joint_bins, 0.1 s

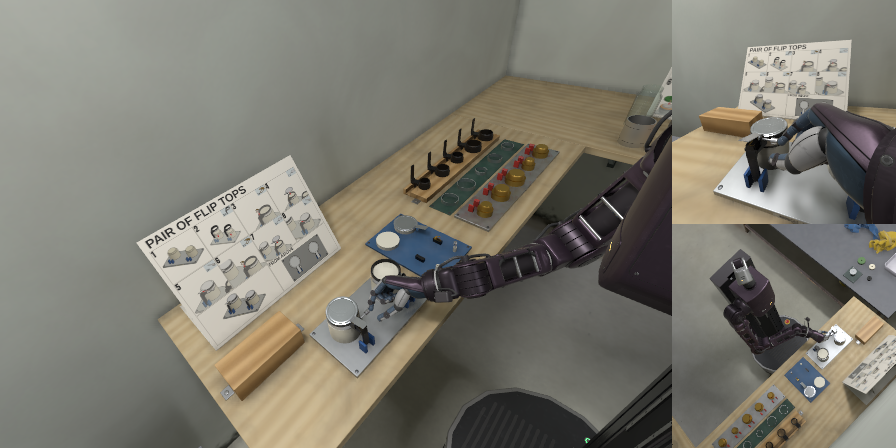R joints 16 9 -62 102 -24 -47 95, 423 164 892, 25 70 -67, 96 -11 24, 6, tips 13 26 105, 13 53 105, 5 36 63, -8 34 55, -18 33 50. Torso joints 738. Base. Camera 149 488 1512, 56 -51 -65, -74 -66 -12

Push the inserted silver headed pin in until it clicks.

128 127 128 127 127 128 128 19 128 128 128 128 128 128 128 128 128 128 128 128 128 128 128 128 128 128 128
